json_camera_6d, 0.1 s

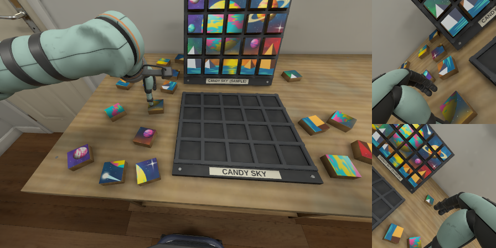R 358 -96 174, 3 61 79, 7 -79 61, 81, tips 13 -10 103, 18 89 104, 3 90 105. L -104 -90 412, 3 62 79, 8 78 -62, 59, tips 13 -3 105, 18 -74 106, 4 -76 105. Base. Head 4 32. Camera 333, -3 -61 -79
{"right": {"position": [0.358, -0.096, 0.174], "rotation": [-0.997, -0.041, 0.063, 0.071, -0.788, 0.611], "gripper": 0.081, "thumb": [0.013, -0.010, 0.103], "index": [0.018, 0.089, 0.104], "middle": [0.003, 0.090, 0.105]}, "left": {"position": [-0.104, -0.090, 0.412], "rotation": [0.996, -0.079, 0.030, 0.080, 0.782, -0.618], "gripper": 0.059, "thumb": [0.013, -0.003, 0.105], "index": [0.018, -0.074, 0.106], "middle": [0.004, -0.076, 0.105]}, "base": [0.000, 0.000, 0.000], "head": [0.076, 0.566]}

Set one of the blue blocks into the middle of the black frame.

{"right": {"position": [0.359, -0.096, 0.174], "rotation": [-0.997, -0.040, 0.064, 0.071, -0.789, 0.611], "gripper": 0.081, "thumb": [0.013, -0.010, 0.103], "index": [0.018, 0.089, 0.104], "middle": [0.003, 0.090, 0.105]}, "left": {"position": [-0.103, -0.079, 0.428], "rotation": [0.996, -0.079, 0.029, 0.079, 0.783, -0.617], "gripper": 0.055, "thumb": [0.013, -0.008, 0.105], "index": [0.018, -0.071, 0.106], "middle": [0.004, -0.074, 0.105]}, "base": [0.000, 0.000, 0.000], "head": [0.074, 0.564]}
